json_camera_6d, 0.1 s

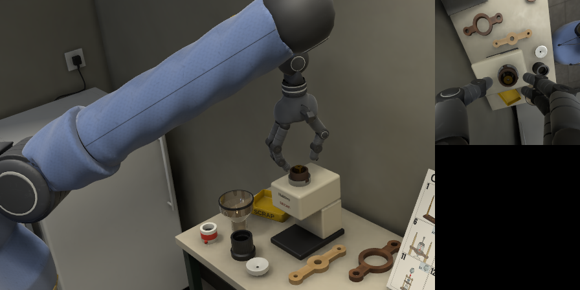R 207 30 1559, 12 88 46, -95 23 -21, 59, tips 0 -42 177, 15 40 178, -15 40 178. Camera 1008, -12 -89 -45
{"arm": {"position": [0.207, 0.030, 1.559], "rotation": [0.292, 0.408, -0.865, -0.949, 0.234, -0.210], "gripper": 0.059, "thumb": [0.000, -0.042, 0.177], "index": [0.015, 0.040, 0.178], "middle": [-0.015, 0.040, 0.178]}}

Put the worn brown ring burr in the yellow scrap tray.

{"arm": {"position": [0.209, 0.044, 1.566], "rotation": [0.291, 0.408, -0.865, -0.950, 0.233, -0.210], "gripper": 0.051, "thumb": [0.000, -0.037, 0.177], "index": [0.015, 0.035, 0.178], "middle": [-0.015, 0.036, 0.178]}}
